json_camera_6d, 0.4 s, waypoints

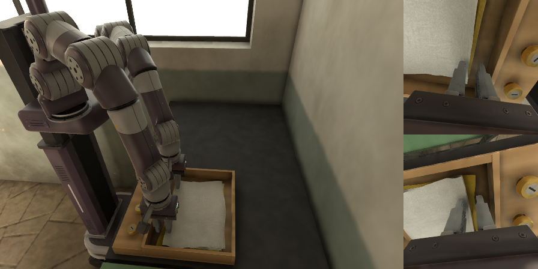R -111 271 714, 2 79 61, -99 -5 9, 22. L -98 171 845, 1 79 61, -99 -5 9, 22. Base. Camera 687, -2 -79 -61
{"right": {"position": [-0.111, 0.271, 0.714], "rotation": [-0.099, 0.611, -0.785, -0.995, -0.045, 0.090], "gripper": 0.022}, "left": {"position": [-0.098, 0.171, 0.845], "rotation": [-0.103, 0.612, -0.784, -0.995, -0.052, 0.089], "gripper": 0.022}, "base": [0.000, 0.000, 0.000]}

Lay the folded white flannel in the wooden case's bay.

{"right": {"position": [-0.120, 0.203, 0.673], "rotation": [-0.098, 0.610, -0.787, -0.995, -0.045, 0.089], "gripper": 0.060}, "left": {"position": [-0.106, 0.105, 0.803], "rotation": [-0.103, 0.613, -0.784, -0.995, -0.053, 0.089], "gripper": 0.060}, "base": [0.000, 0.000, 0.000]}
